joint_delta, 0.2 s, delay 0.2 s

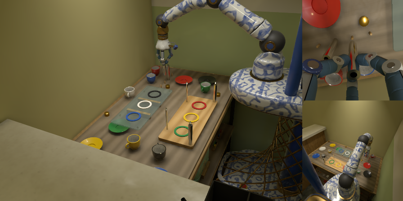R joints 2 50 0 71 0 59 -48, 639 -22 163, 1 0 -100, 70 72 0, 11, tips 0 -13 145, 12 7 146, -11 6 146. Torso joints 576. Base. Camera -20 1330 839, 42 -74 -53, -89 -45 -7

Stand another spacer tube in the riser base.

R497376558621461509341489t500516491i478487485m522488485 B500500500
